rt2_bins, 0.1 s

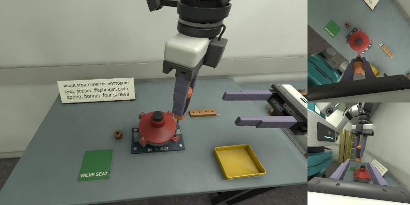R 375 -201 240, 0 100 0, 100 0 0, 71. L 373 -67 251, 0 0 -100, 85 -53 0, 29. Base. Head 0 46. Camera 151 0 489, 70 0 -72, 0 -100 0

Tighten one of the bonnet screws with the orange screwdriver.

0 128 128 128 128 128 128 114 128 128 126 128 128 133 255 128 128 128 128 128
